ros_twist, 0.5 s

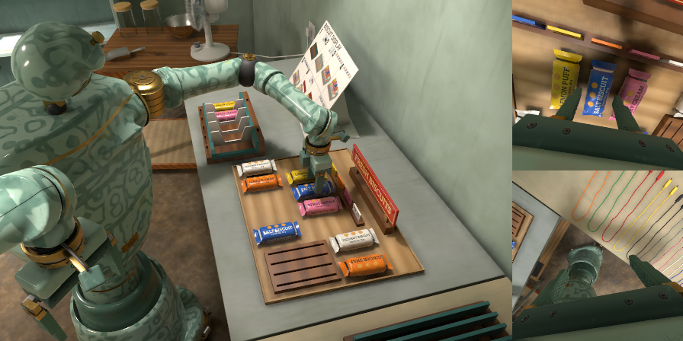R 370 -244 314, 0 0 -100, 0 -100 0, 110. L 503 403 58, 0 0 -100, 64 -77 0, 56. Base. Camera 753 -400 838, -36 66 -66, 89 46 -3

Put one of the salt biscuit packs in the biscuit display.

right_twist: {linear: {x: 0.000, y: 0.000, z: 0.000}, angular: {x: 0.00, y: 0.00, z: 0.00}}
right_gripper: {position: 0.110}
left_twist: {linear: {x: 0.000, y: -0.001, z: -0.041}, angular: {x: 0.00, y: 0.00, z: 0.00}}
left_gripper: {position: 0.056}
cmd_vel: {linear: {x: 0.000, y: 0.000}, angular: {z: 0.000}}
